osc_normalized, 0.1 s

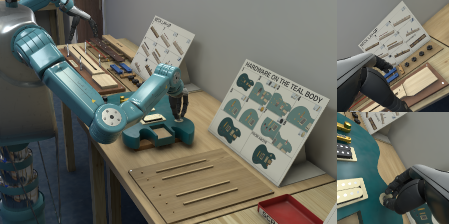R 523 -293 939, 6 3 -100, 87 49 6, 9, tips 15 34 124, 24 57 126, 6 59 125. L 420 318 1098, 0 0 -100, -100 0 0, 96, tips 15 12 123, 21 -106 124, 4 -106 125. Base. Camera -293 -1509 1612, 49 77 -41, 85 -53 1

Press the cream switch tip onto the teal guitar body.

[0.000, 0.000, 0.000, 0.000, 0.000, 0.000, 0.56, 0.000, 0.000, 0.000, 0.000, 0.008, 0.000, 0.000, 0.000, 0.000, 0.000, 0.000, 0.000, 0.000, 0.000, 0.000, -1.00, 0.000, 0.000, 0.000, 0.000, 0.000, 0.000, 0.000, 0.000, 0.000, 0.000, 0.000, 0.000]
